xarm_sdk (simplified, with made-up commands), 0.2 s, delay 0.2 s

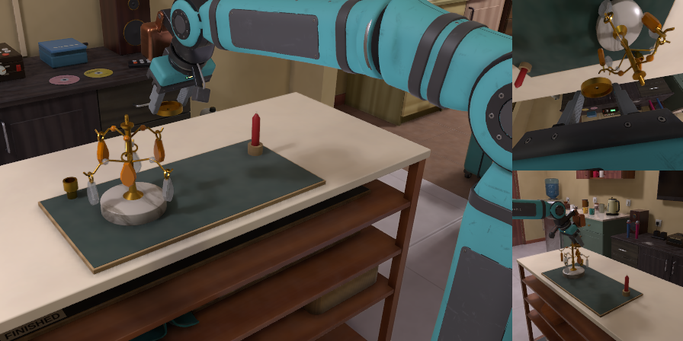R 708 -99 230, 55 -12 -82, 18 98 -2, 53. Camera -57 567 615, 56 -69 -47, -77 -64 3
arm.set_servo_cartesian([707.8, -98.9, 230.4, -178.4, 34.4, 170.6])
arm.set_gripper_position(410)

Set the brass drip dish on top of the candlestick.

arm.set_servo_cartesian([738.1, -22.0, 250.4, -179.9, 35.5, 177.8])
arm.set_gripper_position(392)
